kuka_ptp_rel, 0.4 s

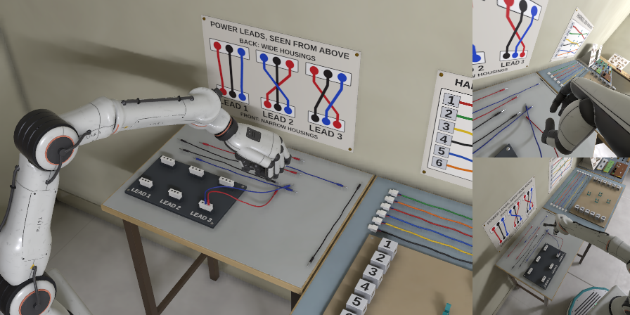R joints -5 20 95 -52 48 67, 744 -13 905, 13 8 -99, 68 -73 3, 5, tips 25 47 155, 26 86 156, 8 61 105, -14 57 94, -30 55 84. Torso joints 380. Base. Camera -66 -1007 2030, 45 62 -64, 78 -62 -6

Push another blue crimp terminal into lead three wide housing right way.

PTP_REL {A1 3.18, A2 4.66, A3 -5.28, A4 4.66, A5 -1.84, A6 -2.52}
GRIP(4.5)
SET_index({index_x -1.1, index_y 0.5, index_z 0.3})
